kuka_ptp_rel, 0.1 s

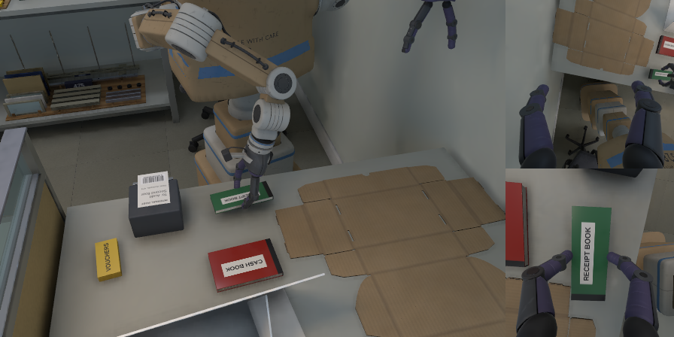R joints 118 -1 -134 86 -68 27 -3, 419 -212 50, -5 -32 -95, -99 15 1, 52, tips 0 -34 146, 0 34 146. L joints 154 29 -124 83 -78 45 -128, 452 272 349, 26 -17 -95, 0 -98 18, 126, tips 0 75 146, 0 -74 147. Torso joints 379. Base. Camera 1122 -513 832, -67 32 -67, 44 90 -2

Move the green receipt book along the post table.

R: PTP_REL {A1 0.53, A2 3.40, A3 -0.05, A4 0.09, A5 0.28, A6 -2.34, A7 -9.27}
R: GRIP(37.6)
L: PTP_REL {A1 0.08, A2 -0.05, A3 -0.06, A4 -0.13, A5 -0.06, A6 0.10, A7 -0.13}
